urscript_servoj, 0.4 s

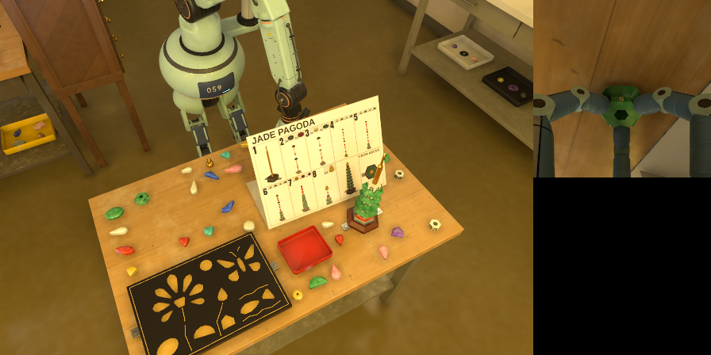R joints -14 43 111 -7 18 29, 420 118 11, 1 0 -100, 99 -14 1, 28, tips 0 -23 132, 19 10 132, -19 10 132. Torso joints 270. Base. Camera 1199 -336 1029, -55 26 -79, 44 90 -2
servoj([-0.2521, 0.7580, 1.9301, -0.1241, 0.3072, 0.5074])
rq_move(205)
set_thumb([0.000, -0.023, 0.132])
set_index([0.019, 0.010, 0.132])
set_middle([-0.019, 0.010, 0.132])
set_torso([0.270])
set_base([0.000, 0.000, 0.0000])

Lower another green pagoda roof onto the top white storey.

servoj([-0.2580, 0.6248, 1.9712, -0.0993, 0.3979, 0.5038])
rq_move(232)
set_thumb([0.000, -0.020, 0.131])
set_index([0.015, 0.008, 0.130])
set_middle([-0.014, 0.008, 0.130])
